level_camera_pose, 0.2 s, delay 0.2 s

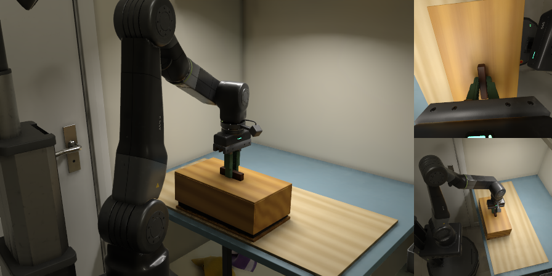R 57 501 1189, -3 100 -1, -69 -3 -72, 16. Base. Camera 641, -1 32 95, 100 3 0
R514625547497600499431497428016 B500500500

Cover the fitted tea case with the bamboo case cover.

R514627547499600500431499428000
